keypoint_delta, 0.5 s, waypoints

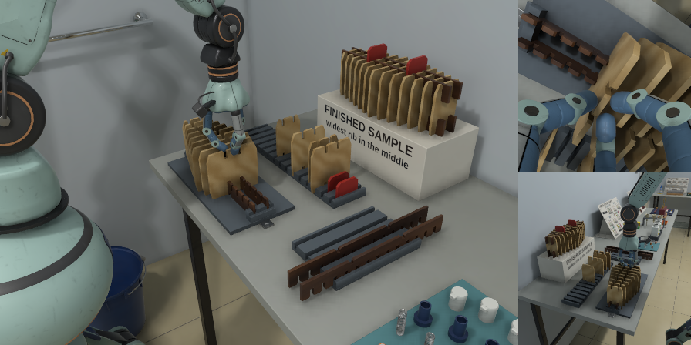R -85 453 872, 0 100 -2, -51 2 86, 14, tips 0 -16 147, 12 8 146, -12 8 146. Base. Camera 579, -3 52 86, 100 5 0

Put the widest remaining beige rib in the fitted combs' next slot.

R572472502503501500498500508t500501500i502501500m497500500
